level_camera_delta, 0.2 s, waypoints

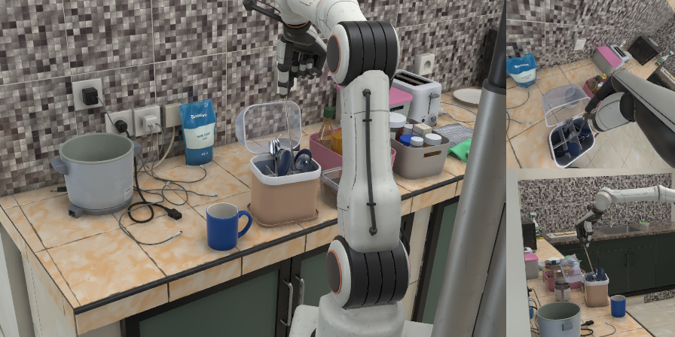R 99 498 1476, -16 99 -2, 45 9 89, 0, tips 21 54 177, 24 77 178, 9 62 98, -14 58 87, -30 57 79. Camera 836, 1 44 90, 100 -3 0

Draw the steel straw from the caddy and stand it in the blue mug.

R495455508500500501500t501504499i501496499m500500500r500500500l500500501
